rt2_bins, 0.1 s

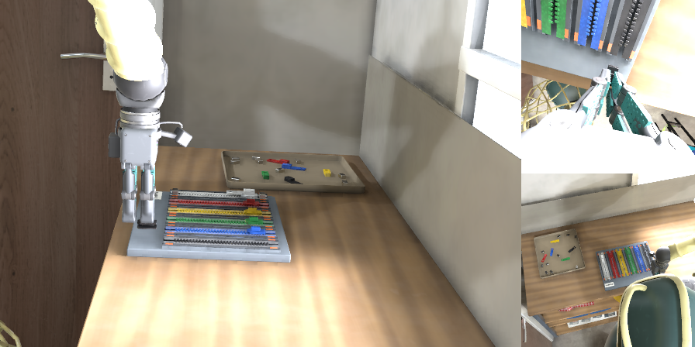R 292 -463 67, 2 0 -100, -55 -84 -1, 6. Base. Camera -391 -1676 509, 59 77 -26, 80 -60 6

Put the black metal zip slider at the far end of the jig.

0 127 128 127 128 129 128 254 128 128 128
